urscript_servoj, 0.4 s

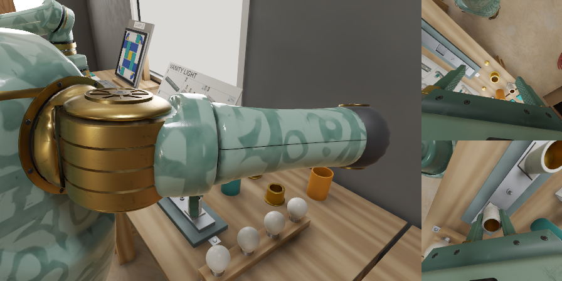R joints 91 51 -105 133 -137 93 -53, 350 -191 849, 0 0 -100, 94 33 0, 33. L joints 103 54 -80 116 141 -125 106, 440 241 1029, 0 0 -100, 0 100 0, 110. Torso joints 286. Base. Camera -101 -407 1298, 82 33 -48, 38 -92 2
servoj([1.5877, 0.8932, -1.8285, 2.3172, -2.3917, 1.6310, -0.9254]) # right
rq_move(178) # right
servoj([1.7950, 0.9472, -1.4026, 2.0243, 2.4608, -2.1772, 1.8553]) # left
rq_move(0) # left
set_torso([0.286])
set_base([0.000, 0.000, 0.0000])

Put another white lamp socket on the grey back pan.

rq_move(143) # right
servoj([1.6758, 0.9652, -1.3609, 1.8696, 2.3347, -2.1548, 1.6521]) # left
rq_move(122) # left
set_base([0.000, 0.000, -0.0001])
